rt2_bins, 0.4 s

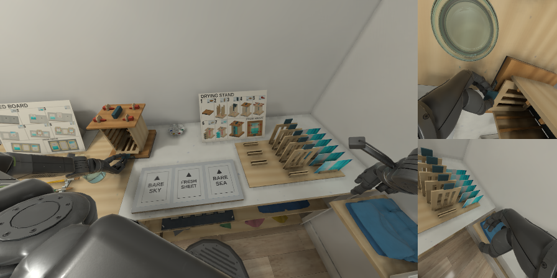R 416 -310 265, 0 0 -100, 83 -56 0, 34, tips 15 22 125, 23 71 125, 6 71 126, -10 40 66, -21 39 60. L 304 639 52, 97 -4 -23, 23 -5 97, 12, tips 15 -34 124, 23 -60 125, 6 -60 125, -10 -42 59, -22 -39 55. Base. Head 23 46. Camera 64 33 666, 64 27 -72, 39 -92 0

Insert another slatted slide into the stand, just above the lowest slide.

0 128 128 128 128 128 128 164 128 128 128 128 128 128 128 128 128 128 128 128 128 128 128 122 124 129 128 128 128 220 128 128 128 128 128 128 128 128 128 128 129 132 128 128 129 128 128 128 128 128
